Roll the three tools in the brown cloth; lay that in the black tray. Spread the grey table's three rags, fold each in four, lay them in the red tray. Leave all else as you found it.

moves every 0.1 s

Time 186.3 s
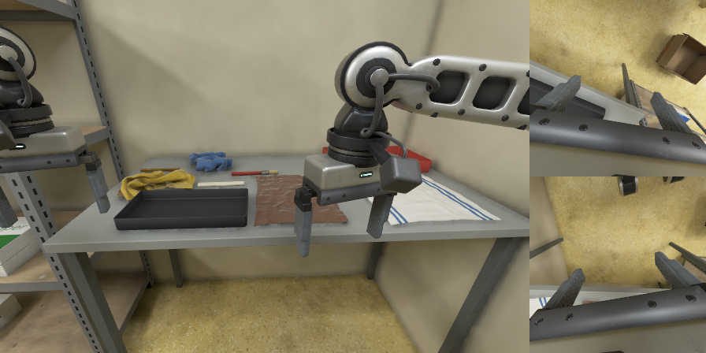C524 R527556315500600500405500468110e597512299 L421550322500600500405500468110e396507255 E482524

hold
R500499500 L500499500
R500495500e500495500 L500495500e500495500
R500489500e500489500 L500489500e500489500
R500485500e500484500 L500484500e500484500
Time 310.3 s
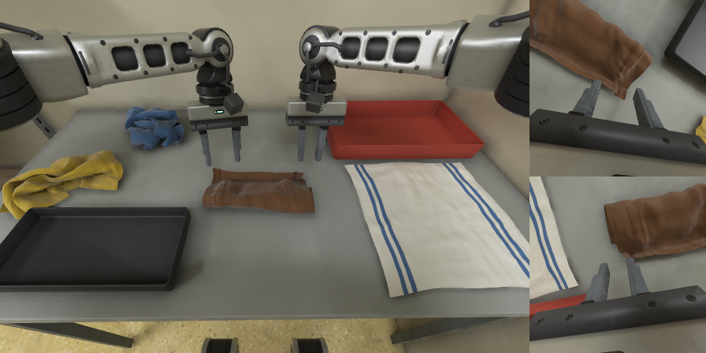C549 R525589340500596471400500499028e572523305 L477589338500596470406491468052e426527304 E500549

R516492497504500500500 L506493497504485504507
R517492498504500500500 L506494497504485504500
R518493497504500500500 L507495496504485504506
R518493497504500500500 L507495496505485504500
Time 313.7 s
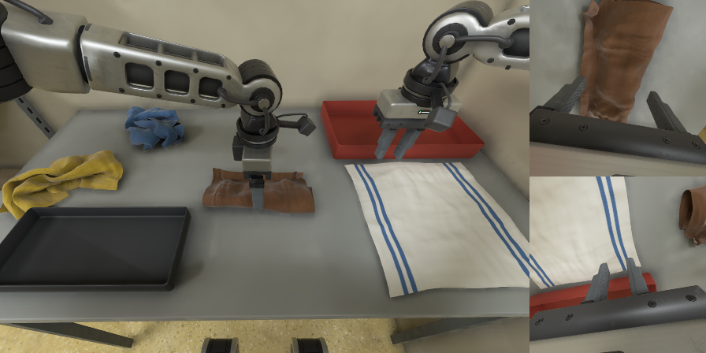C549 R562579333500600500400500499028e611515281 L497596325500600500497500400098e431518304 E500549

L502517499
L502516499
L502514499
L501511498
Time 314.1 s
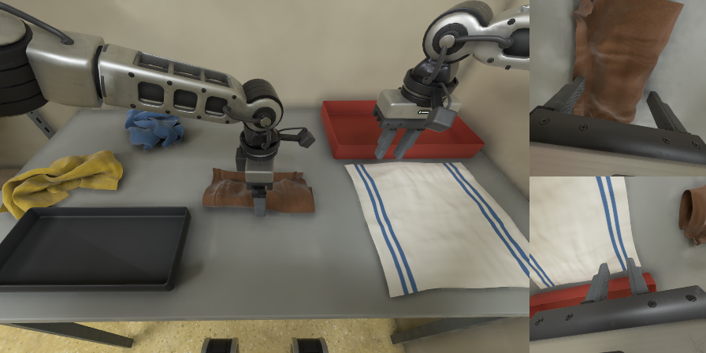C549 R562579333500600500400500499028e611515281 L498602325500600500498500400098e433522305 E500549

L500506499
hold
L500500500
hold
L500500500500500500494
hold
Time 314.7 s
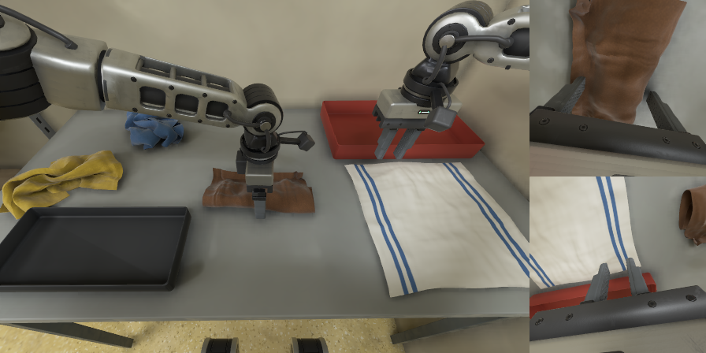C549 R562579333500600500400500499028e611515281 L498603325500600500498500400092e433523305 E500549

L500500500500500500494
hold
L500500500500500500494
hold
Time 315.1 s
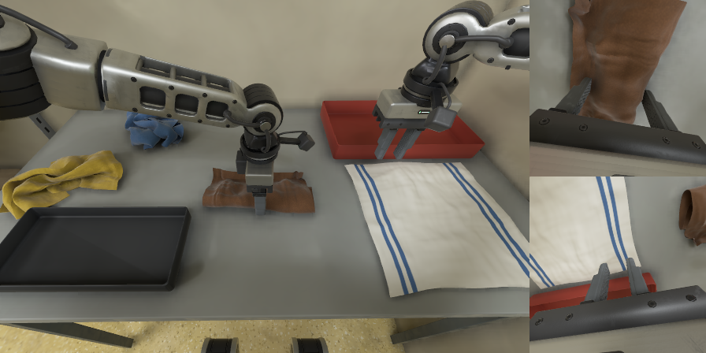C549 R562579333500600500400500499028e611515281 L498603325500600500498500400080e433523305 E500549

L500500500500500500494
hold
L500500500500500500494
hold
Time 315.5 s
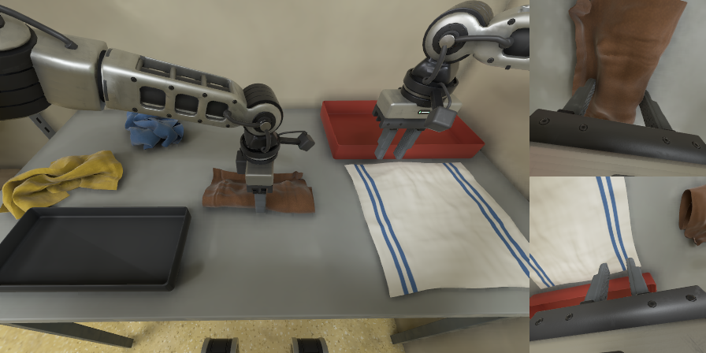C549 R562579333500600500400500499028e611515281 L498603325500600500498500400068e433523305 E500549

L500500500500500500494
hold
L500500500500500500494
hold
